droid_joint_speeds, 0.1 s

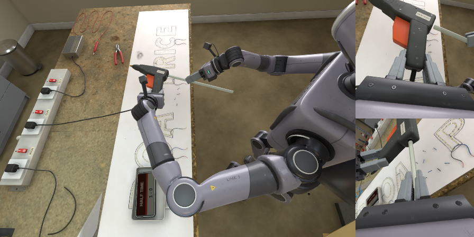R joints 55 -6 -51 87 -152 68 54, 529 149 158, 56 61 -56, 37 -79 -50, 10. L joints 94 65 -97 86 -56 43 -43, 579 303 160, 52 -59 -62, -75 -66 -1, 38. Torso joints 368. Camera 172 523 779, 36 -29 -89, -70 -72 -5

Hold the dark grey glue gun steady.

[0.09, 0.00, -0.05, -0.11, 0.07, -0.08, 0.02, 1.00, 0.00, 0.00, 0.00, 0.00, 0.00, 0.00, 0.01, 1.00, 0.000]
